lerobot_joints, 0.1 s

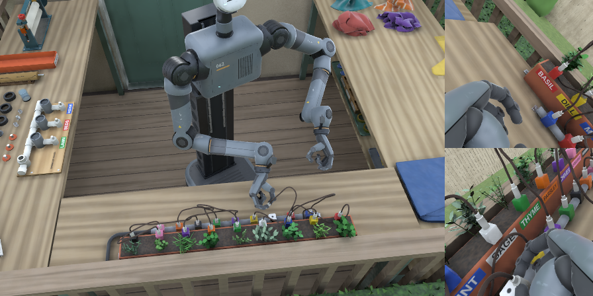R joints 15 15 -46 93 -35 -87 164, 594 -118 68, 82 14 -55, 2 -98 -21, 0, tips 15 36 106, 25 56 109, 6 45 63, -14 43 56. L joints 9 63 -45 118 12 -24 137, 546 131 105, 26 -88 -39, -83 -41 37, 14, tips 17 -25 107, 26 -67 109, 6 -44 75, -13 -40 66. Torso joints 734. Base. Camera 1157 -604 1412, -54 28 -80, 49 87 -3
{"right_j1.pos": 14.8, "right_j2.pos": 14.6, "right_j3.pos": -46.4, "right_j4.pos": 93.0, "right_j5.pos": -34.8, "right_j6.pos": -87.1, "right_j7.pos": 164.3, "right_grip.pos": 0, "right_thumb_x.pos": 15.2, "right_thumb_y.pos": 35.9, "right_thumb_z.pos": 106.3, "right_index_x.pos": 24.7, "right_index_y.pos": 56.0, "right_index_z.pos": 109.0, "right_middle_x.pos": 5.6, "right_middle_y.pos": 44.9, "right_middle_z.pos": 63.2, "right_ring_x.pos": -13.6, "right_ring_y.pos": 43.0, "right_ring_z.pos": 56.1, "left_j1.pos": 8.7, "left_j2.pos": 62.8, "left_j3.pos": -44.9, "left_j4.pos": 118.2, "left_j5.pos": 12.0, "left_j6.pos": -23.5, "left_j7.pos": 137.0, "left_grip.pos": 14, "left_thumb_x.pos": 17.0, "left_thumb_y.pos": -25.0, "left_thumb_z.pos": 107.3, "left_index_x.pos": 25.8, "left_index_y.pos": -67.3, "left_index_z.pos": 108.9, "left_middle_x.pos": 5.6, "left_middle_y.pos": -43.6, "left_middle_z.pos": 75.1, "left_ring_x.pos": -13.1, "left_ring_y.pos": -40.3, "left_ring_z.pos": 66.3, "t1.pos": 734.1, "forward.pos": 0.0, "left.pos": 0.0, "turn_left.pos": 0.0}

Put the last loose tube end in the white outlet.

{"right_j1.pos": 14.8, "right_j2.pos": 14.7, "right_j3.pos": -46.4, "right_j4.pos": 93.0, "right_j5.pos": -34.8, "right_j6.pos": -87.1, "right_j7.pos": 164.3, "right_grip.pos": 0, "right_thumb_x.pos": 22.6, "right_thumb_y.pos": 52.1, "right_thumb_z.pos": 99.2, "right_index_x.pos": 23.7, "right_index_y.pos": 37.9, "right_index_z.pos": 95.0, "right_middle_x.pos": 5.6, "right_middle_y.pos": 45.0, "right_middle_z.pos": 63.1, "right_ring_x.pos": -13.5, "right_ring_y.pos": 43.0, "right_ring_z.pos": 56.0, "left_j1.pos": 8.7, "left_j2.pos": 62.7, "left_j3.pos": -44.9, "left_j4.pos": 118.2, "left_j5.pos": 12.0, "left_j6.pos": -23.6, "left_j7.pos": 137.0, "left_grip.pos": 15, "left_thumb_x.pos": 17.1, "left_thumb_y.pos": -24.3, "left_thumb_z.pos": 107.8, "left_index_x.pos": 25.8, "left_index_y.pos": -67.6, "left_index_z.pos": 108.7, "left_middle_x.pos": 5.6, "left_middle_y.pos": -43.7, "left_middle_z.pos": 74.3, "left_ring_x.pos": -13.2, "left_ring_y.pos": -40.3, "left_ring_z.pos": 66.4, "t1.pos": 734.1, "forward.pos": 0.0, "left.pos": 0.0, "turn_left.pos": 0.0}
